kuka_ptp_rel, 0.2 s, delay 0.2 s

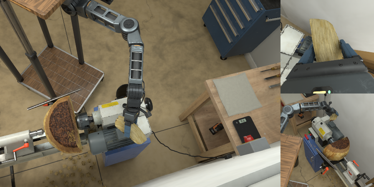R joints 1 102 99 65 77 49 -67, 957 -472 1267, 29 -55 -78, -6 -83 56, 82. Torso joints 493. Camera 978 -786 2394, -6 42 -91, 88 45 15

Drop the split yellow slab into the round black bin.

PTP_REL {A1 -2.51, A2 -2.37, A3 0.08, A4 -3.00, A5 -0.05, A6 -3.97, A7 -5.28}
GRIP(71.8)
